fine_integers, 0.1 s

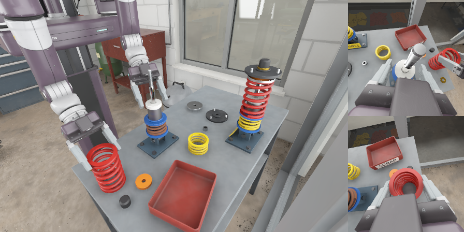R 459 -179 120, 71 2 -71, 3 -100 1, 80. L 443 37 194, 66 -25 -71, -37 -93 -1, 74. Base. Camera 838 -279 479, -57 59 -57, 74 67 -4
45878,-17859,12005,-28958,-455,-12009,7968,44318,3727,19415,27368,-5207,11265,7400,0,0,0

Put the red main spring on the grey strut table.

45868,-17897,11722,-29027,-448,-11875,9368,44293,3679,19436,27352,-5230,11373,3400,9,5,0
